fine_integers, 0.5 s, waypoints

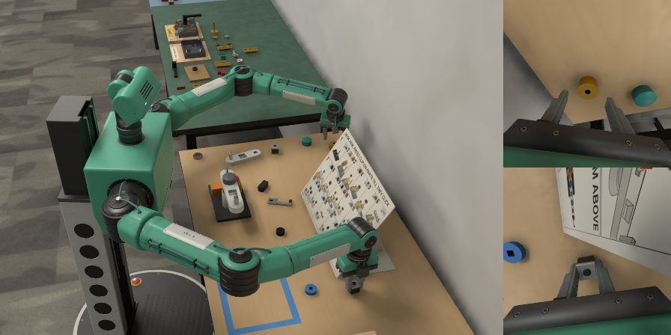R 737 -275 28, 0 0 -100, 93 37 0, 27. L 730 474 51, 6 25 -97, -97 26 1, 62. Base. Camera 497 -1443 1325, -4 80 -60, 100 5 -1
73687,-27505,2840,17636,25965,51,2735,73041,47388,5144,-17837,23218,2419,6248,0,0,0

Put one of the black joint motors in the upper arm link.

73180,-27053,9848,17689,25923,49,36,73039,47380,5150,-17835,23219,2417,6248,0,0,2
